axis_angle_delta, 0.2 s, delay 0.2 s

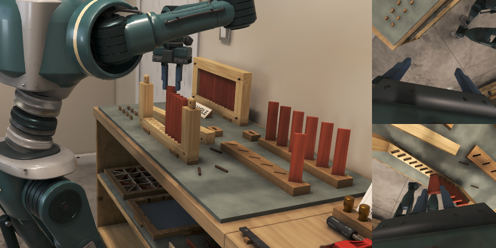R 402 -79 206, 0 -1 -100, 37 -93 1, 31. L 330 363 272, 0 0 -100, -96 -27 0, 110. Base. Camera -611 -1037 484, 72 64 -27, 67 -74 4

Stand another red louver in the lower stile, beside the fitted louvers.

right position: 0.0 0.0 -1.7; rotation: 0.62 -0.56 -0.55 0.1; gripper: 0.0
left position: 0.0 0.0 0.0
